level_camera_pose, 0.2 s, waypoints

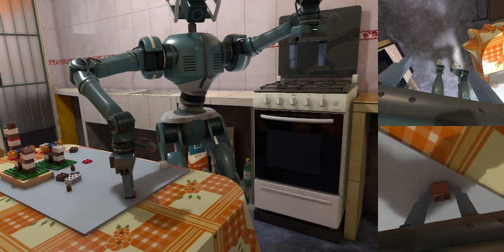R -208 375 795, 0 100 0, 10 0 -100, 49. L 402 37 971, 0 100 0, -93 0 -37, 110. Base. Camera 411, -1 23 97, 100 6 0
R448594449500600500510500400049 L600509493500600500407500463110 B500500500

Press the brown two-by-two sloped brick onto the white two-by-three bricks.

R448596449500600500510500400049
